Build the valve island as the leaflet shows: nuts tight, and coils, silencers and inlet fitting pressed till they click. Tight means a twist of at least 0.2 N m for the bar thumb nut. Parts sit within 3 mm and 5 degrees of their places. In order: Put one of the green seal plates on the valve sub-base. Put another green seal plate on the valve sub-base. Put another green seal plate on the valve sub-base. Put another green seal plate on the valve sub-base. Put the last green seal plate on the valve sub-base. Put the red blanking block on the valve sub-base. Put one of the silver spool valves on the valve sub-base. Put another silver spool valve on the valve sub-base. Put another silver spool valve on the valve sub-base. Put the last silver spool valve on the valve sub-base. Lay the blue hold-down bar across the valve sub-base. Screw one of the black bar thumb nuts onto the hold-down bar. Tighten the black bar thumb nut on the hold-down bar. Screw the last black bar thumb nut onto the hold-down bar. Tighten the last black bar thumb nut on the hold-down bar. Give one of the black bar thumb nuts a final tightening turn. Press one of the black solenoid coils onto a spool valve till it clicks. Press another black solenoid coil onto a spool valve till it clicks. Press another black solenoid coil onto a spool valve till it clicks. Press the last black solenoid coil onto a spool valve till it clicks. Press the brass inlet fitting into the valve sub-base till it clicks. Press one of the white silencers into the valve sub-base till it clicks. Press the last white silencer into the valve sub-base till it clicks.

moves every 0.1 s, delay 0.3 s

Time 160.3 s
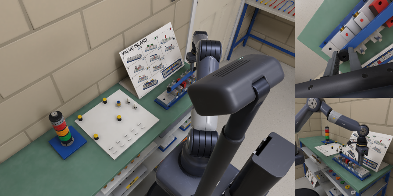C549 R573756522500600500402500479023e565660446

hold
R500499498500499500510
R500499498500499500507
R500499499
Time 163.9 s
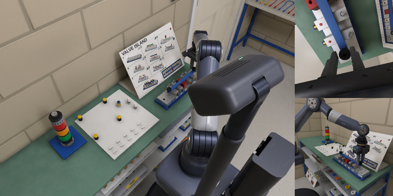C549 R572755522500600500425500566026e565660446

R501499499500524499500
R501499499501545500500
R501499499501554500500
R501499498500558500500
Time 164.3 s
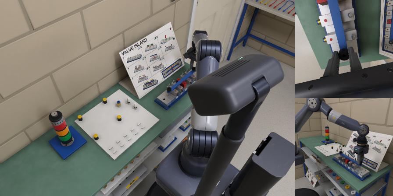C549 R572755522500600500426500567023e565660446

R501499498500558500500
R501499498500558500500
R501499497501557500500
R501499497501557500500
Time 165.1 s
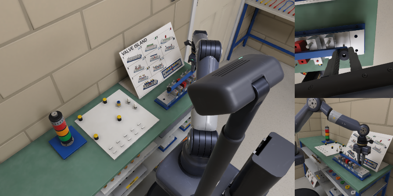C549 R572756523500600500572500569023e565660446

R500499495500556500500
R500499495500556500500
R500499495500557501500
R499499496500558501500
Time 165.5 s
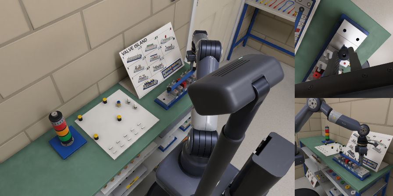C549 R572756523500600500600500502023e565660447

R499499496500558501500
R499499496500557501500
R498499496500557501500
R498499497500558501500
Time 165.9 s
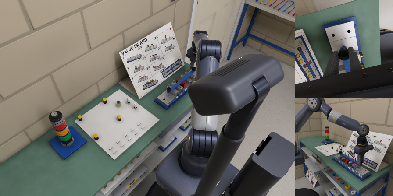C549 R573756523500600501568500427023e565660446

R498499497500557501500
R498499497501557501500
R498499498501558501500
R498499498501558501500
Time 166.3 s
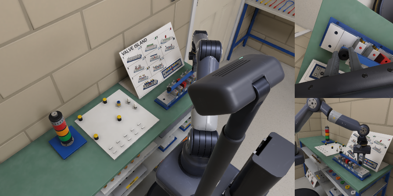C549 R573756523501600500480500402023e565660447

R498499498501558500500
R499499498501552500500
R499499499501533500500
hold
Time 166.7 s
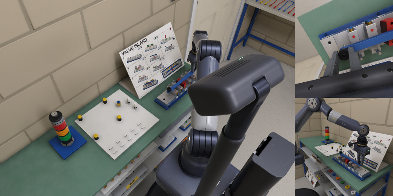C549 R573756522500600500419500442023e565660446

R499499499500503500500
hold
hold
R499499499500500500510
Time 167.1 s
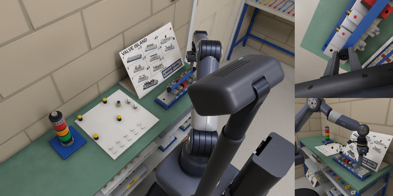C549 R573756522500600500401500488023e565660446

R499499499500500500507
hold
hold
R501500499500496500500
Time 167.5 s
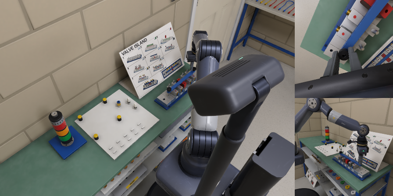C549 R572756522500600500401500489027e565660446

R501500499500476500500
R500499499500456500500
R500499499500446500500
R500499499500444500500
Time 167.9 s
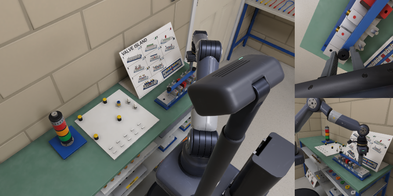C549 R572756522500600500401500486030e565660446

R500499499500444500500
R500499500500444500500
R500499500500444500500
R500499499499443500500
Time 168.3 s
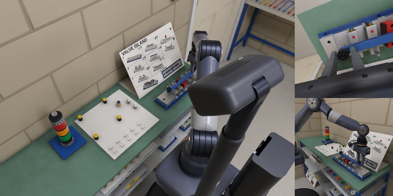C549 R572756522500600500445500417030e565660446

R500499499499444500500
R500500499500443500500
R500500499500444500500
R500499499500443500500
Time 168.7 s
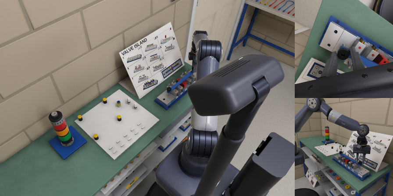C549 R572756522500600500526500403030e565660447

R500499499500444500500
R500499499500444499500
R500499499500443499500
R499499499499443500500
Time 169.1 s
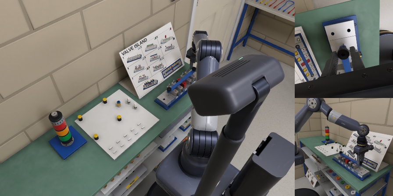C549 R572756522500600500584500446030e565660446

R500499499499443500500
R500500500500444500500
R500499499500443500500
R500499499500444500500
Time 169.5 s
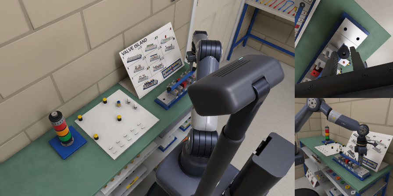C549 R572756522500600500593500537030e565660446

R500499499500443499500
R500499499500443499500
R499499499499443500500
R500499500499443500500
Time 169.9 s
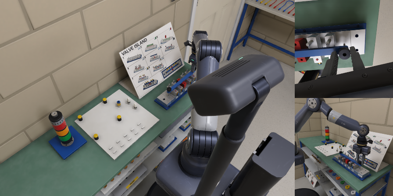C549 R572756522500600500544500590030e565660446

R500500500500443500500
R500499499500447500470
R500499499500468500500
R500499499500488500500
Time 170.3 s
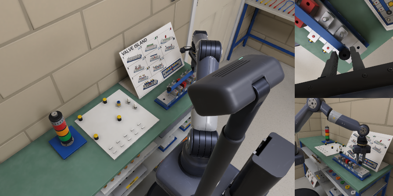C549 R572756522500600500462500592030e565660447

hold
R500499499500504500500
R500499499500524500500
R500499499501545500500
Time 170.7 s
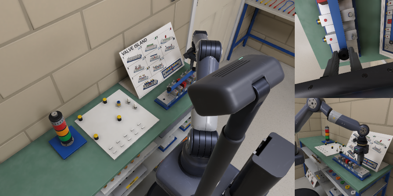C549 R572756522500600500422500562023e565660447

R500499499501554500500
R500500499501556500500
R500500499501556500500
R500500498501557500500
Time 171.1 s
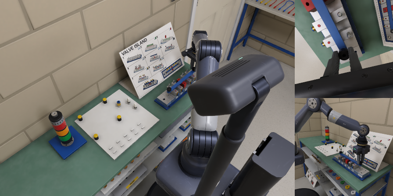C549 R572756522500600500447500585023e565660446

R500500498501557500500
R500500498501557500500
R500500498501556501500
R500500497501557501500
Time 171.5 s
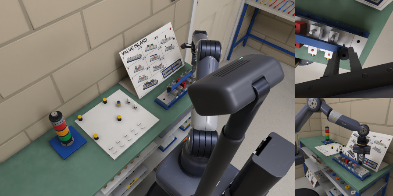C549 R572756523500600500528500596023e565660447

R500500497500557500500
R500500497500557500500
R500500497500556500500
R499500497500556500500
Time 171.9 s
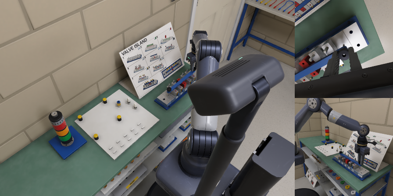C549 R572756523500600501590500543023e565660447

R499500497500557501500
R499500497500556501500
R499500497501557500500
R498500497501557500500
